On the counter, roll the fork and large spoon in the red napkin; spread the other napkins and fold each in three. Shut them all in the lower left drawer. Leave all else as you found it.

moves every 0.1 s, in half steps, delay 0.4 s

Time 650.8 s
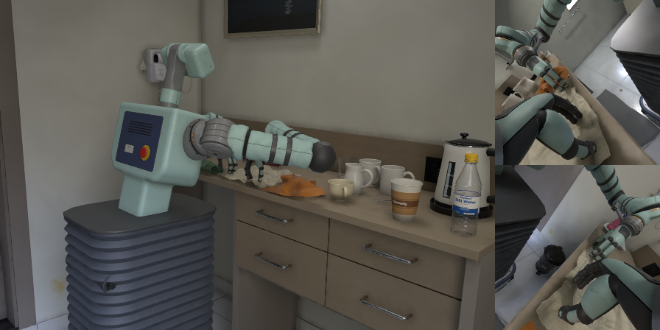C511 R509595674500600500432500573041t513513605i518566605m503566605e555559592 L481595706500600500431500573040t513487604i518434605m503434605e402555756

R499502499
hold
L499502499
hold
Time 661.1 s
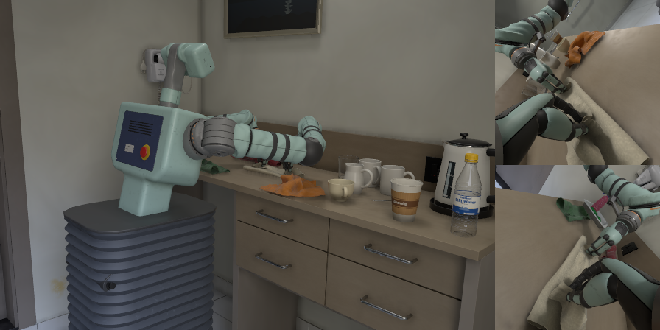C511 R544594710504600504434500575000t513536605i517549605m503544606e550560620 L517595736504600504429500571000t515462604i518450605m503460606e428557750

L497496497
hold
hold
R499492499 L500492500
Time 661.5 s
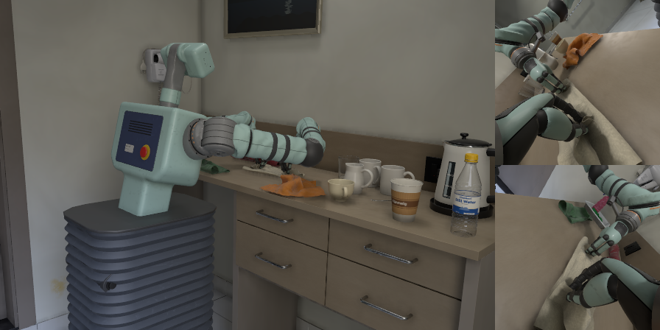C511 R542595708503600502434500575000t513536605i517549605m503544606e550560620 L516596735503600502429500571000t515462604i518450605m503460606e427558750

R500488500 L503488503
R503482503501500499500 L507482505501500499500
R505478506 L509476508
R505476506501500499500 L509474510501500499500
R508478506 L509476510
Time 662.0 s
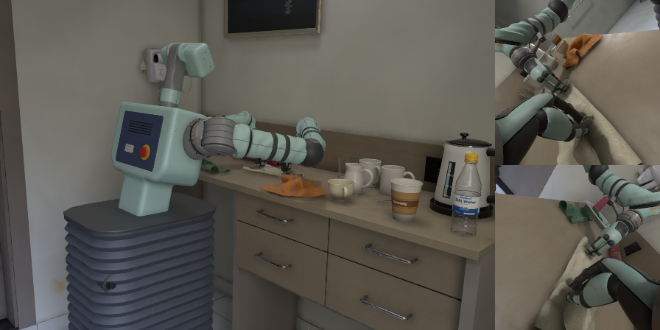C511 R542594708503600502434500575000t513536605i517549605m503544606e550560620 L516595735503600502429500571000t515462604i518450605m503460606e428557750

R508480506503500497500 L512480511503500497500
R508484509 L515484514
R509486510503500497500 L516486515503500497500
R509488510503500497500 L517488517503500497500
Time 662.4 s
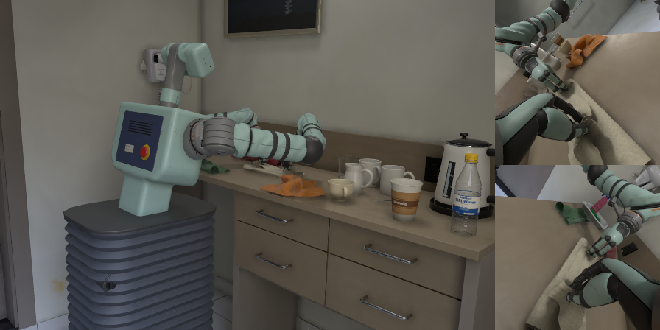C511 R544590710504600503434500575000t513536605i517549605m503544606e550557622 L518590737503600503429500571000t515462604i518450605m503460606e430554750

R511490509502500496500 L517490517504500496500
R511492509503500495500 L519492515504500496500
R511494509504500496500 L517494517504498496500
R512496511503500497500 L516496515504500496500
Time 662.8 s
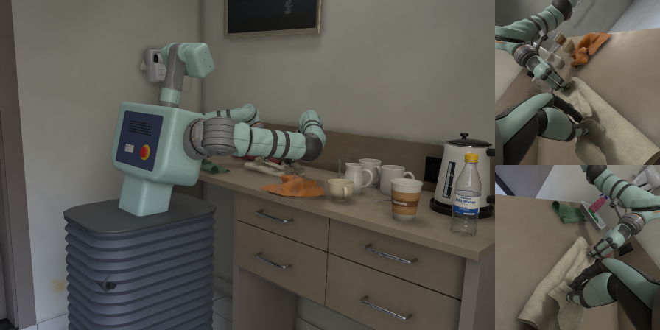C511 R546588712505600505434500575000t513536605i517549605m503544606e549556623 L521588740505600505429500571000t515462604i518450605m503460606e433553749

R508496509503500497500 L513496512503500497500
R504496504 L508496506
L501496501501500499500
hold
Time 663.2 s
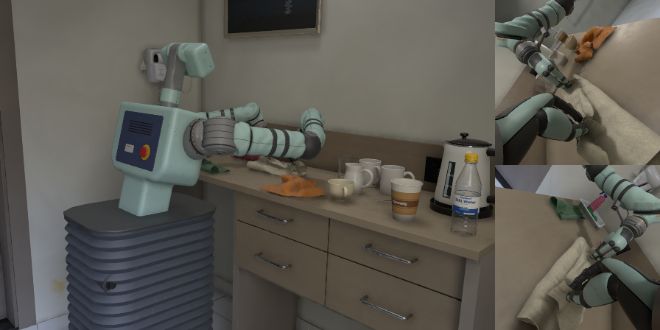C511 R549587715508599507434500575000t513536605i517549605m503544606e549556625 L526587745507599507429500570000t515462604i518450605m503460606e437552746

hold
R499498499
hold
R499498499499500499500
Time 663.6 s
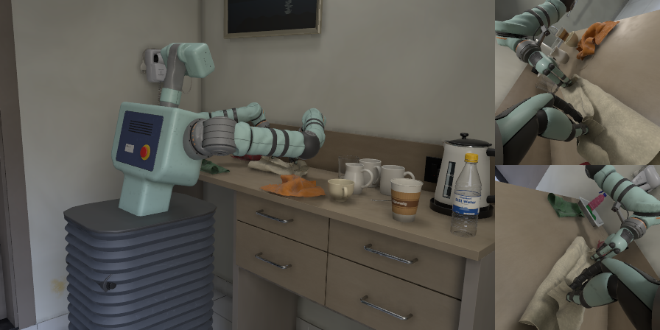C511 R550587716509599508434500575000t513536605i517549605m503544606e548555627 L529587747508599509429500571000t515462604i518450605m503460606e440552745

R499498499497500500500 L497498497500500503500
R499500499494500502500 L495500494499500508500
R499502499490500504500 L492502491499498511500
R499502501487500503500 L492504491499498514500
R499502501487502503500 L492504491499500517500
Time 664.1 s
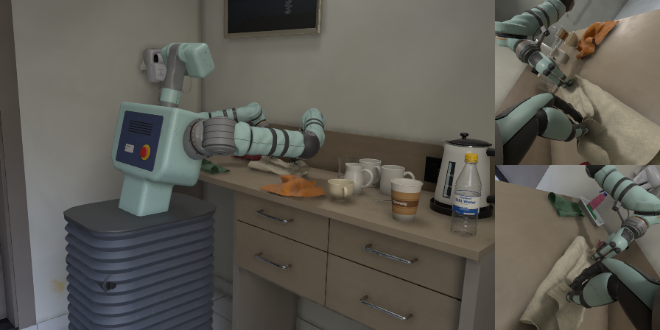C511 R551587716509599507434501575000t513536605i517549605m503544606e548555627 L528587747508599509429500571000t515462604i518450605m503460606e440552745

R497504500487502503500 L489502488499500517500
R496502496489500502500 L488502487498498515500
R492502494490500504500 L487504485498498515500
R491502492490502504500 L484504485498498515500
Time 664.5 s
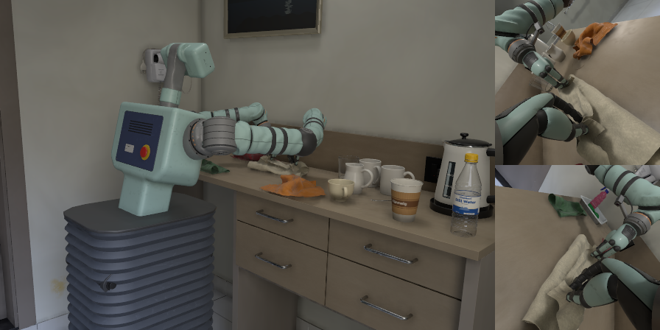C511 R551588717506600498434505575000t513536605i517549605m503544606e546553632 L527588745497600508429492570000t515462604i518450605m503460606e443550743

R491504492489502502500 L484504485498498515500
R491506492489500502500 L485506484499498514500
R489506491491500502500 L485508484499498511500
R489508491 L485508484499500508500
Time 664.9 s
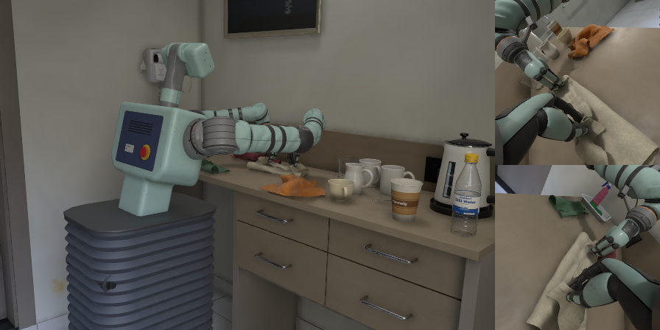C511 R550590716503599489434510575000t513536605i517549605m503544606e544552635 L524590743485599506430485570000t515462604i518450605m503460606e445549741

R489510491 L487510482
R491510490 L488512484
R492508491 L491510487
R493504495 L495504491
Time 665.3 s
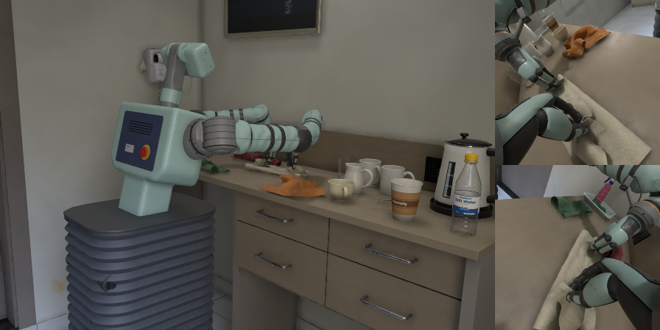C511 R548592714501599483435514574000t513536605i517549605m503544606e543552636 L521592739476597505431479569000t515462604i518450605m503460606e446549741

R495500497 L495500494
hold
hold
L499498499
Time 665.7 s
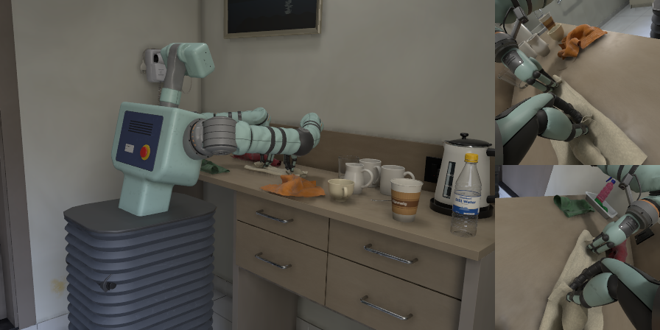C511 R547594713501599483435514574000t513536605i517549605m503544606e544554635 L520595737475597505431479569000t515462604i518450605m503460606e444551742

hold
hold
hold
hold
hold
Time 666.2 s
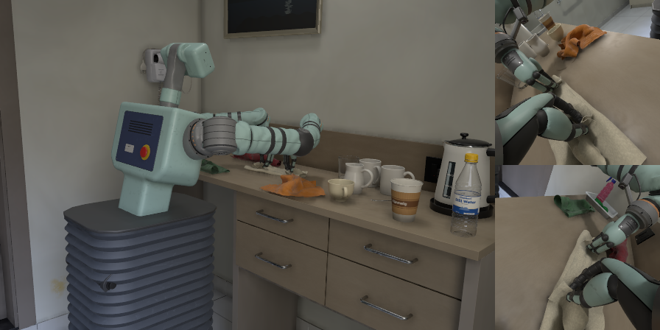C511 R546595713501599483435514574000t513536605i517549605m503544606e544554634 L519595737475597505431479569000t515462604i518450605m503460606e444551742

R499496496
hold
R497498497
hold
R497496497
R497494497 L499494499
R499490499 L497490500500500497500
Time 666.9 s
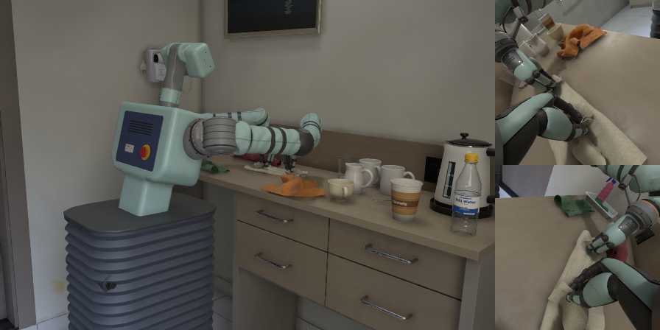C511 R546594713501599483435514574000t513536605i517549605m503544606e544554634 L519595737475597505431479569000t515462604i518450605m503460606e444551742

R500486500503500497500 L497486500500500494500
R501482501506500498500 L499482501500500494500
R503478500506500498500 L497478503499500493500
R504474502506498498500 L498474504501502492500
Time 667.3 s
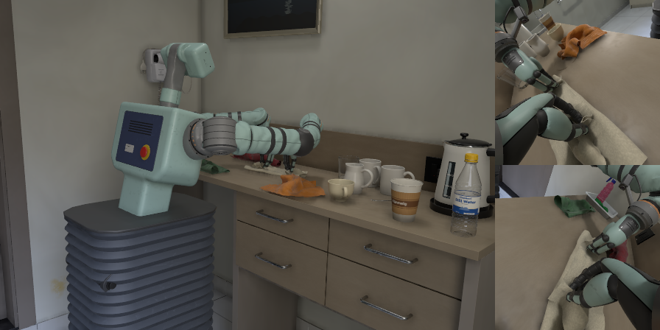C511 R546594713501599483435514574000t513536605i517549605m503544606e544554634 L520595737476597505431479569000t515462604i518450605m503460606e444551742

R503474503506498498500 L500474506501502492500
R504476504506500498500 L501476504499500490500
R507478507507500496500 L504478507499500490500
R508478509507500496500 L505480509501502492500
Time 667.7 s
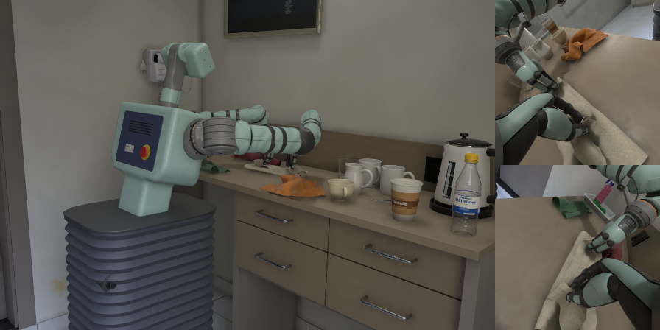C511 R547591713503599487435512575000t513536605i517549605m503544606e545553633 L520591738481598505430483569000t515462604i518450605m503460606e442551744

R511480509506500498500 L506480510501502492500
R512482511506498498500 L506482510501500492500
R512484511507498496500 L509484510501500492500
R512488511507500496500 L509488510501500492500
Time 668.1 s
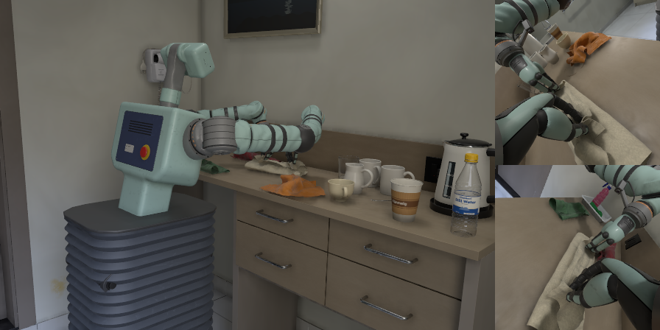C511 R549585716506600492435510575000t513536605i517549605m503544606e545551634 L521586740488599505430488570000t515462604i518450605m503460606e440549745

R512496511506500495500 L509496510503500492500
R511504512506500495500 L511502512506500495500
R511508512506500495500 L513506512506500495500
R512510511503500495500 L514510509506500495500
